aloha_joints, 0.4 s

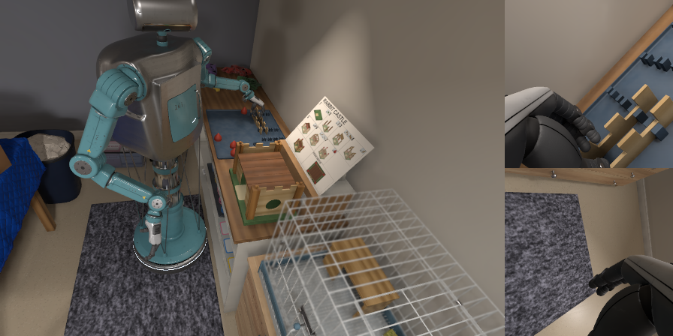R joints -22 22 -16 94 -15 -75 52, 156 -361 732, -53 -18 -83, 74 -57 -35, 96, tips 15 -12 123, 21 106 124, 4 106 125. L joints -28 35 44 79 57 -41 -16, 230 679 887, 7 3 -100, -84 -53 -7, 20, tips 15 -30 124, 21 -64 125, 4 -64 125. Torso joints 450. Base. Camera 678 -838 1774, -20 73 -65, 91 38 15
[-0.489, 0.619, 0.765, 1.372, 1.000, -0.718, -0.279, 0.20, 0.015, -0.030, 0.124, 0.021, -0.064, 0.125, 0.004, -0.064, 0.125, -0.376, 0.389, -0.285, 1.640, -0.263, -1.317, 0.916, 1.00, 0.015, -0.012, 0.123, 0.021, 0.106, 0.124, 0.004, 0.106, 0.125, 0.450, 0.000, 0.000, 0.000]

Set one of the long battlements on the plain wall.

[-0.437, 0.643, 0.763, 1.247, 0.985, -0.678, -0.281, 0.20, 0.015, -0.029, 0.124, 0.021, -0.064, 0.125, 0.004, -0.064, 0.125, -0.376, 0.389, -0.285, 1.640, -0.263, -1.317, 0.916, 1.00, 0.015, -0.012, 0.123, 0.021, 0.106, 0.124, 0.004, 0.106, 0.125, 0.450, 0.000, 0.000, 0.000]
